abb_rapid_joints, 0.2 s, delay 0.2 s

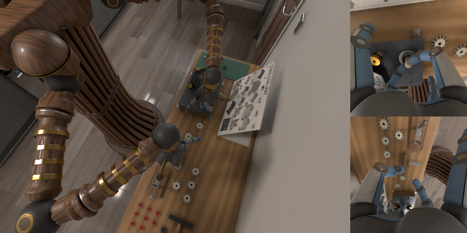R joints 80 85 -85 131 89 -97 -81, 494 -381 1136, 0 0 -100, -67 75 0, 40, tips 0 -30 179, 144 0 159, 0 30 179, -146 0 157. L joints 23 89 -111 103 -96 70 22, 611 0 959, 0 0 -100, 50 -86 0, 11, tips 0 15 161, 115 0 177, 0 -16 161, -115 0 177. Torso joints 432. Base. Camera 564 -538 1938, -10 39 -91, 98 22 -2
T_ROB_R: MoveAbsJ [79.9,84.7,-85.4,131.2,88.9,-96.7,-80.7], vmax, fine, tool0;
T_ROB_R: g_MoveTo 40.3;
T_ROB_R: Set_thumb [0.0,-29.9,178.8];
T_ROB_R: Set_index [144.2,0.0,159.3];
T_ROB_R: Set_middle [0.3,30.0,179.0];
T_ROB_R: Set_ring [-146.4,0.0,157.0];
T_ROB_L: MoveAbsJ [22.7,89.2,-110.7,102.9,-95.8,69.9,21.6], vmax, fine, tool0;
T_ROB_L: g_MoveTo 11.3;
T_ROB_L: Set_thumb [0.0,14.8,160.7];
T_ROB_L: Set_index [115.3,0.0,176.9];
T_ROB_L: Set_middle [0.0,-16.1,161.1];
T_ROB_L: Set_ring [-115.3,0.0,177.1];
Set_torso [432.3];
Set_base [0.0,0.0,0.0];

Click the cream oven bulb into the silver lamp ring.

T_ROB_R: MoveAbsJ [79.8,84.7,-85.4,131.1,89.0,-96.8,-80.8], vmax, fine, tool0;
T_ROB_R: g_MoveTo 40.2;
T_ROB_R: Set_thumb [0.0,-30.0,178.8];
T_ROB_R: Set_index [146.7,0.0,156.9];
T_ROB_R: Set_middle [0.3,29.8,179.1];
T_ROB_R: Set_ring [-146.5,0.0,156.9];
T_ROB_L: MoveAbsJ [22.4,88.6,-111.3,102.2,-96.3,69.5,21.4], vmax, fine, tool0;
T_ROB_L: g_MoveTo 0.0;
T_ROB_L: Set_thumb [0.0,-3.8,144.9];
T_ROB_L: Set_index [115.4,0.0,176.8];
T_ROB_L: Set_middle [-0.7,12.9,135.1];
T_ROB_L: Set_ring [-114.9,0.0,177.2];
